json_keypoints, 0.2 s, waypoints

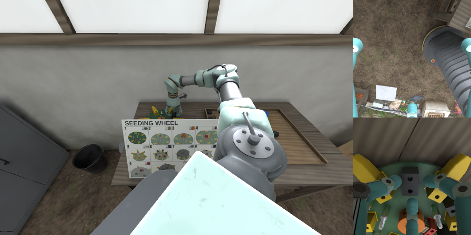R 473 -506 872, -1 -1 -100, -64 77 0, 37, tips 0 -26 147, 23 14 147, -23 13 146. L 497 189 1209, 0 0 -100, 0 -100 0, 142, tips 0 82 147, 71 -41 147, -71 -41 147. Base. Head -50 46. Camera 79 -63 1447, 44 -53 -72, -77 -64 0
{"right": {"points": [474.4, -505.1, 991.5, 490.9, -528.4, 871.6, 454.4, -484.5, 871.6], "thumb": [0.0, -26.2, 146.8], "index": [23.4, 13.5, 147.0], "middle": [-22.8, 13.3, 146.3]}, "left": {"points": [497.0, 189.1, 1328.7, 496.8, 108.1, 1208.7, 496.8, 270.2, 1208.8], "thumb": [0.0, 82.0, 146.6], "index": [71.1, -41.1, 146.5], "middle": [-71.1, -41.0, 146.5]}, "base": [0.0, 0.0, 0.000], "head": [-0.873, 0.802]}

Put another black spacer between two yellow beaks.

{"right": {"points": [428.5, -511.9, 1018.7, 446.7, -536.7, 898.6, 408.2, -488.2, 898.7], "thumb": [0.0, -29.2, 146.8], "index": [25.5, 14.6, 146.2], "middle": [-24.7, 14.2, 146.3]}, "left": {"points": [496.7, 189.2, 1328.9, 496.4, 108.2, 1208.9, 496.4, 270.3, 1208.8]}, "base": [0.1, 0.0, 0.000]}
